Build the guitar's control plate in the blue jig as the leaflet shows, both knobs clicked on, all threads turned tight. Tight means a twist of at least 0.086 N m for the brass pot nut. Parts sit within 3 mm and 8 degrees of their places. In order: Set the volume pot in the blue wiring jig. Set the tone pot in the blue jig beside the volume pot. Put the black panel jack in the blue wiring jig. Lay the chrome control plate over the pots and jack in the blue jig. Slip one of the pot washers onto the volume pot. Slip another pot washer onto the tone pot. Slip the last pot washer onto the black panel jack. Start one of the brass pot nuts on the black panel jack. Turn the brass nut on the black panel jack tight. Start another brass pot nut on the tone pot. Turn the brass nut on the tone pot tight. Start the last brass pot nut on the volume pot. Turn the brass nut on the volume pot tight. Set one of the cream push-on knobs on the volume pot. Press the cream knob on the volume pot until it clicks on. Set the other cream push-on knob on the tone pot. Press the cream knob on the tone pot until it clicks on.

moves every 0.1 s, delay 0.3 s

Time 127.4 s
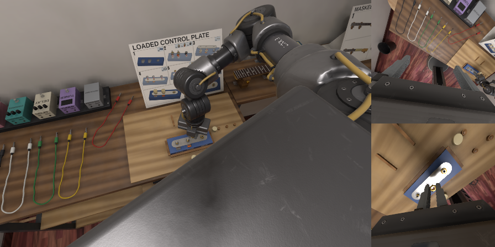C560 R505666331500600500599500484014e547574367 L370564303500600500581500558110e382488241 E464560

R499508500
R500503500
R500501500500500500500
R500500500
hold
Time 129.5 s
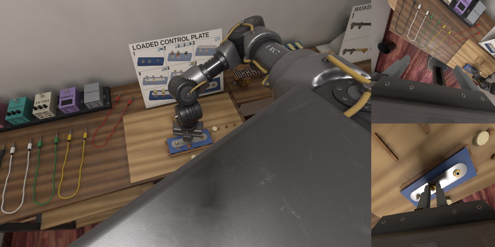C560 R502674330500600500598500480014e545580365 L370564303500600500581500558110e381488241 E464560

R500501500500558501500
R500501500500559500500e503505498
R500501500500558500500e496496501
R500501499500559500500
R500501500500559500500e499500500
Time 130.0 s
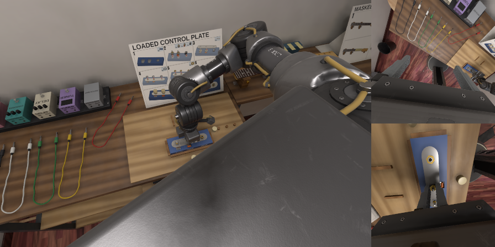C560 R502674330500600500520500402014e547583364 L370564303500600500581500558110e381488241 E464560

R500501500500558500500
R500501500500558500500e500502499
R500501500500559500500e497497501
R499501500500558500500
R499501500500558500500
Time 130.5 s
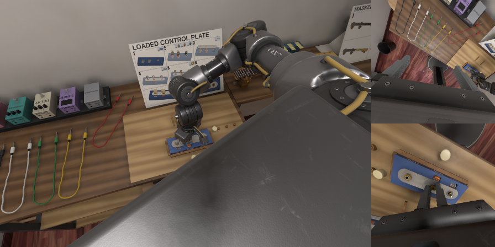C560 R502674330500600500431500427014e547582364 L370564303500600500581500558110e381488241 E464560

R500501500500558500500e502504498
R500501500500558500500e499499500
R500501500500558500500e497495502
R500501500500557500500
R500501500500559500500
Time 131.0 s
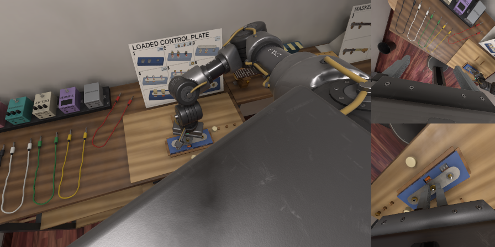C560 R502674330500600500407500536014e547582364 L370564303500600500581500558110e381488241 E464560

R500501500500559500500e502505498
R500501500500558500500e497497501
R500501500500558500500e497495502
R500501500500558500500
R500501500499558500500
